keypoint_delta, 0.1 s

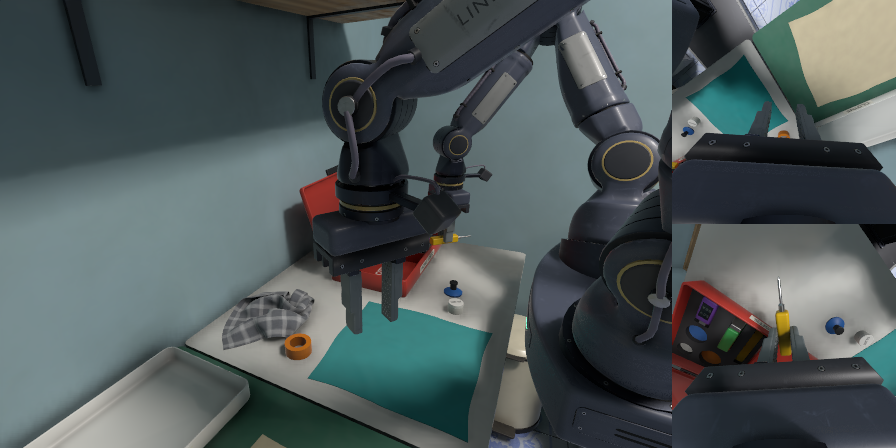R 251 359 828, 0 100 0, 24 0 -97, 17. L 30 241 345, 0 100 1, -90 0 -44, 35. Base. Camera 451, -1 36 93, 100 4 0

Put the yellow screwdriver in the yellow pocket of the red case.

R479499516508501486494501515 L500500500500500500500500500 B500500500
